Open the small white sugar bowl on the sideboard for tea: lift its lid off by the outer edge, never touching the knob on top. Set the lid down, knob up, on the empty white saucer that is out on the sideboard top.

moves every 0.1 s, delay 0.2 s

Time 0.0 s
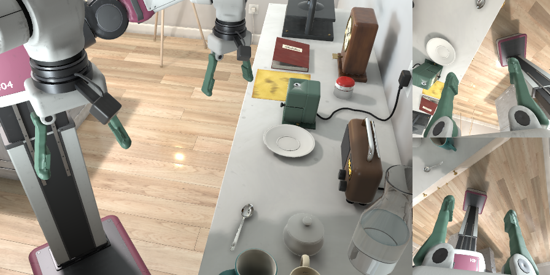C540 R457594349500600500416500445100e405558373 L511623442500600500416500446100e501576503

hold
L506503496497500498500
L515508490492500495500
L524514482489500493500
L530518475488500492500
L534521470487500492500
L535523466487500491500
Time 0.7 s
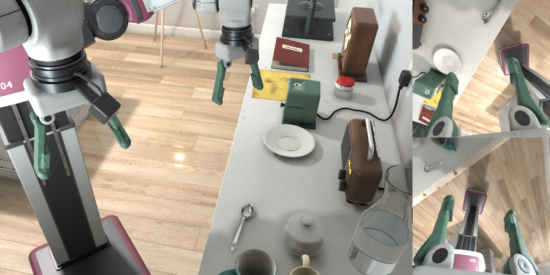C540 R457594350500600500416500445100e405558373 L518627436508599488416500446100e500577504

L533524463490499493500
L529524461494499496500
L525524460
L523525459
L521525458
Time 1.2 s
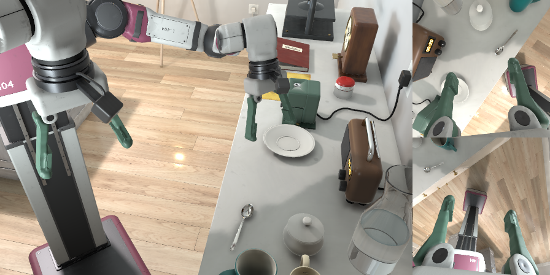C540 R457594350500600500416500445100e405558373 L535638420517594471416499445100e505616487

L519525458
L516524458
L513522459
L510518463
L506514469
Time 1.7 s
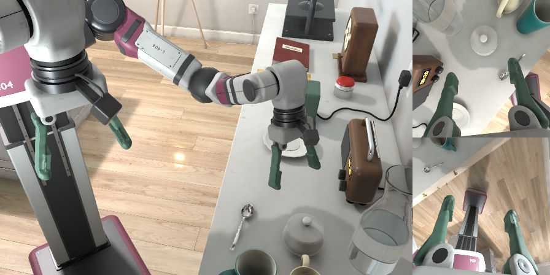C540 R457594349500600500416500445100e405558373 L548653395517594472416499445100e498628452

L502510477
L500506485
L500502492
hold
L500500499500500499500
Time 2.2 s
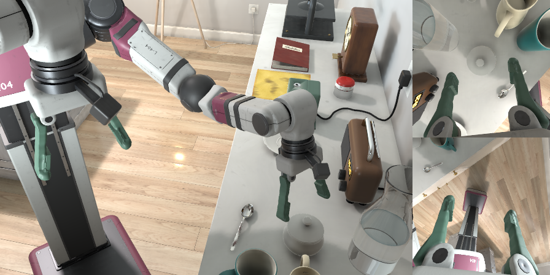C540 R457594349500600500416500445100e405558373 L550659383518594472416499445100e494623436

hold
L499500500
hold
hold
L500502499500500500490
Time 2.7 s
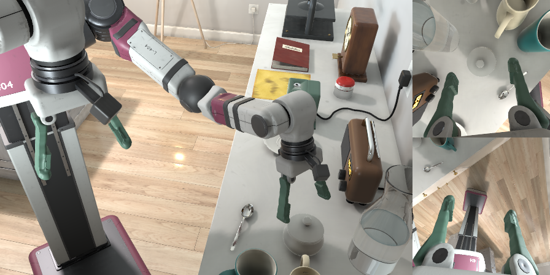C540 R457594349500600500416500445100e405558373 L550660382519594472416500445100e493623435

L503511497
L505521494
L506525492
L505523492
L503516495
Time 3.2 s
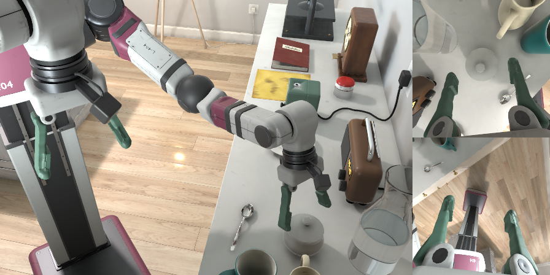C540 R457594350500600500416500445100e405558373 L552666381518594472416500445098e493622433

L502509498
L501503499
L500501500
hold
hold
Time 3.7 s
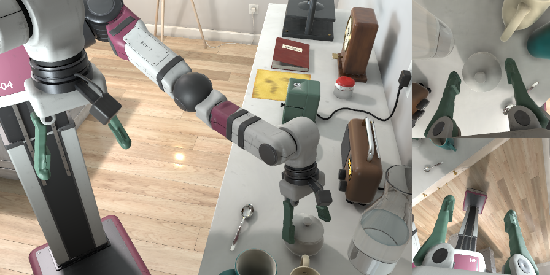C540 R457594349500600500416500445100e405558373 L553672378519594472416500445090e491617428

L500500500500500500482
hold
hold
hold
hold
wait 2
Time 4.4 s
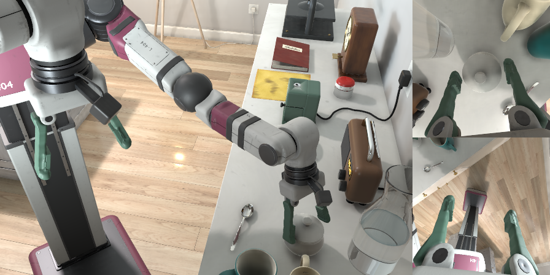C540 R457594349500600500416500445100e405558373 L553673378519594472416500445082e491617428

hold
L499500500500500500492
hold
hold
L500500500500500500504
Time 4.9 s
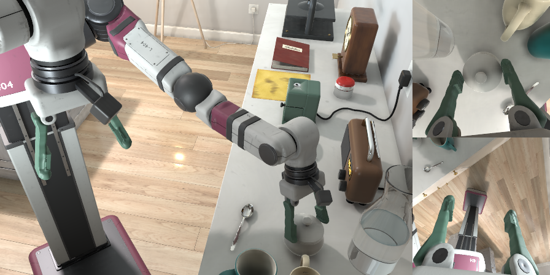C540 R457594349500600500416500445100e405558373 L553673379519594472416500445076e491617428

hold
L500496499
L500489499
L501484506500499500500
L501483518500498500500
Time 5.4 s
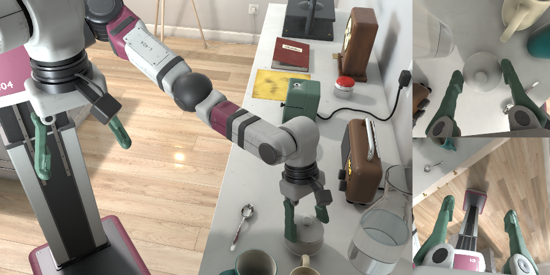C540 R457594349500600500416500445100e405558373 L553671378519594472416500445076e491617428

L502486531499498500500
L503491542499497501500
L503496548500496501500
L504499549500496501500
L504500549500497501500
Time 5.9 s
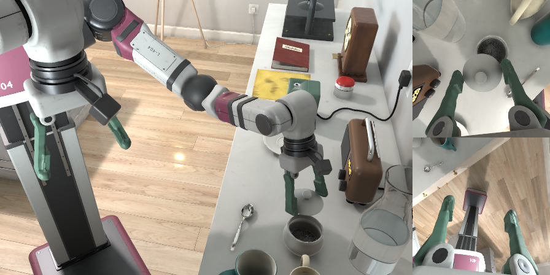C540 R457594349500600500416500445100e405558373 L554664393521594472419500441076e495627443

L503500549501497501500
L503501549501496500500
L504502549500496500500
L504502549500496500500
L504502548500496501500
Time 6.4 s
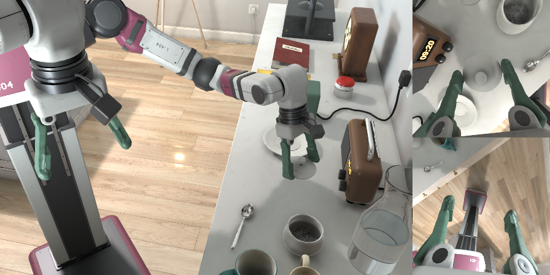C540 R457594349500600500416500445100e405558373 L556665420523594474424501436076e499631471

L504503548500496501500
L504503548500496500500
L503504548500497500500
L503507547500496500500
L503511542500496500500
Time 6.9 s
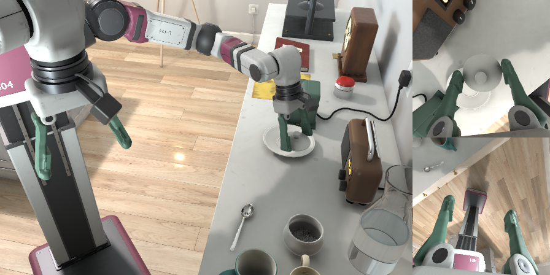C540 R457594349500600500416500445100e405558373 L558667447524594476429500430076e499620500

L503514535500496500500
L502516524501497500500
L501517511
L500513503
hold
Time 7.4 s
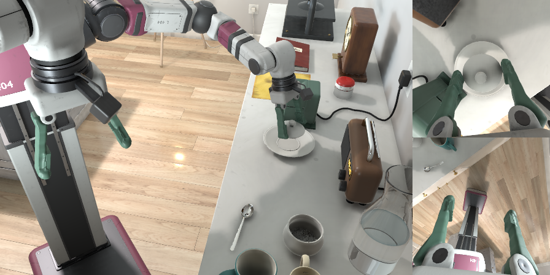C540 R457594350500600500416500445100e405558373 L559674466525594477433500426076e495610513

hold
hold
hold
hold
L500508501
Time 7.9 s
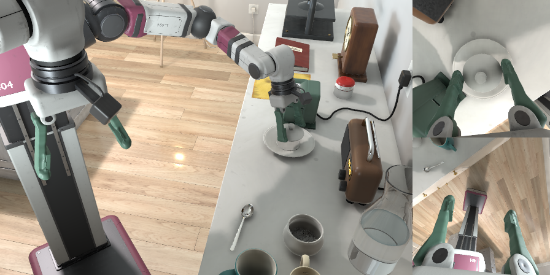C540 R457594349500600500416500445100e405558373 L559676466525594478433500426076e494613512

L500516502
L500517501
L500513501
L500508501
L500504500
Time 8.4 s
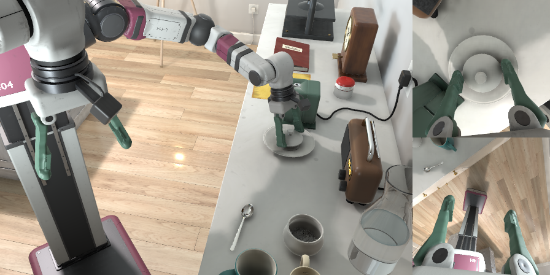C540 R457594349500600500416500445100e405558374 L559683466525594478433500426076e493619511

L499502500
hold
hold
hold
L500499500499499500510
L500499499499499500507
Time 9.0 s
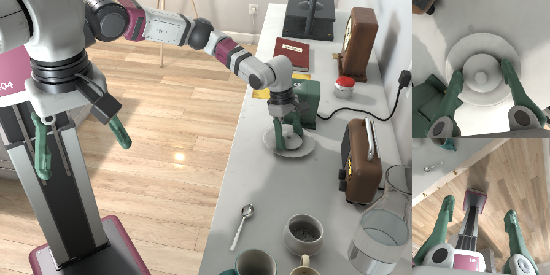C540 R457594349500600500416500445100e405558374 L559685467525594478433500426076e492621510

L500500500500500500500
L499500500
hold
hold
L500496500
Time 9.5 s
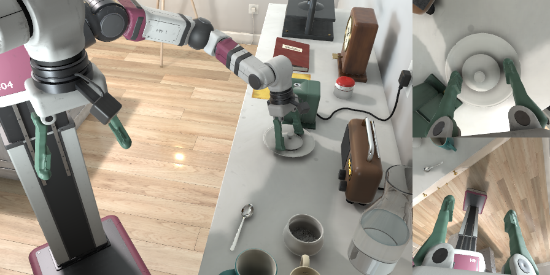C540 R457594349500600500416500445100e405558374 L559685466525594477434500425084e492621510

L500490500
L500481500500500500516
L500471500
L500464500
L499461500
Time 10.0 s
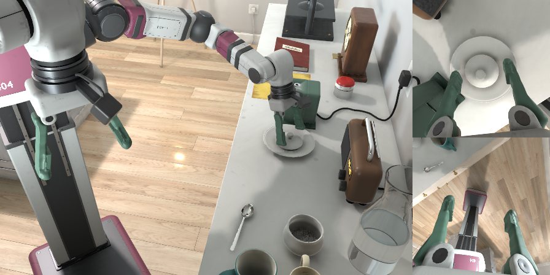C540 R457594349500600500416500445100e405558374 L559680466525594477434500425084e493617512

L499464500
L499472500
L500483500
L500493500
L500498500
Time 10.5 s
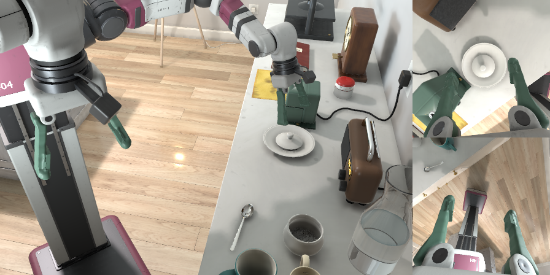C540 R457594349500600500416500445100e405558374 L559660466526594477434500425100e496592514

hold
hold
L500500500
hold
hold
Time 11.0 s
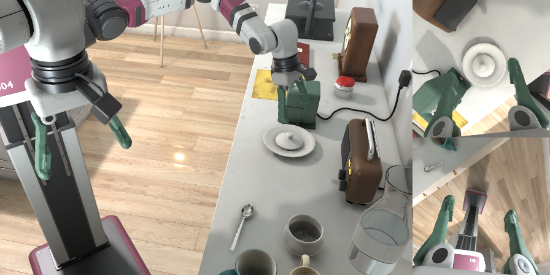C540 R457594350500600500416500445100e405558374 L559660466525594477434500425100e497589514

hold
hold
hold
hold
hold
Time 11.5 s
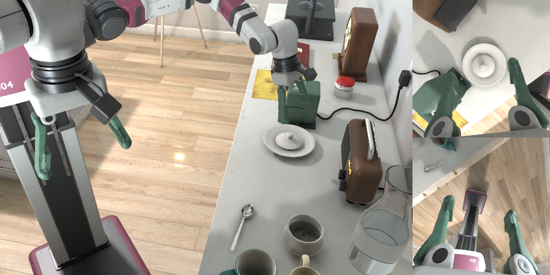C540 R457594349500600500416500445100e405558374 L559660466525594477434500425100e497589514

hold
hold
hold
hold
hold
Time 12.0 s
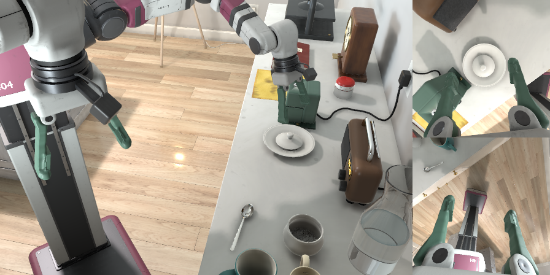C540 R457594349500600500416500445100e405558374 L559660466525594477434500425100e497589514

done
